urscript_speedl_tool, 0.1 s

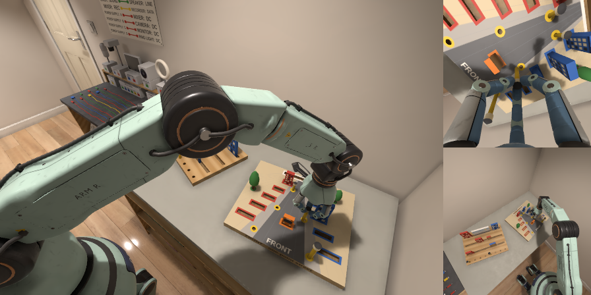R 258 574 336, 1 100 2, 100 -1 -1, 10, tips 0 -13 146, 13 7 146, -11 6 146. Base. Camera 683, -2 67 74, 100 3 0

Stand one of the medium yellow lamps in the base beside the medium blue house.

speedl(in_tool([0.008, 0.017, 0.011, 0.00, 0.00, 0.00]), a=5)
rq_move(255)
set_thumb([0.000, 0.000, 0.000])
set_index([0.000, 0.000, 0.000])
set_middle([0.000, 0.000, 0.000])
set_base([0.000, 0.000, 0.00])
